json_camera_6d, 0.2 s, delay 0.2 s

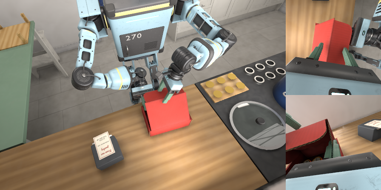R 17 65 764, 18 86 -47, -98 22 2, 2. L 94 0 708, -29 66 69, -23 -75 62, 64. Base. Camera 1629, -6 -56 -83
{"right": {"position": [0.017, 0.065, 0.764], "rotation": [-0.119, -0.460, -0.880, -0.976, 0.219, 0.017], "gripper": 0.002}, "left": {"position": [0.094, 0.000, 0.708], "rotation": [-0.927, -0.018, -0.375, -0.234, -0.753, 0.615], "gripper": 0.064}, "base": [0.000, 0.000, 0.000]}

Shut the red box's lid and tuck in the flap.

{"right": {"position": [0.018, 0.066, 0.764], "rotation": [-0.113, -0.455, -0.883, -0.976, 0.216, 0.014], "gripper": 0.024}, "left": {"position": [0.095, 0.000, 0.709], "rotation": [-0.927, -0.017, -0.375, -0.236, -0.751, 0.617], "gripper": 0.064}, "base": [0.000, 0.000, 0.000]}
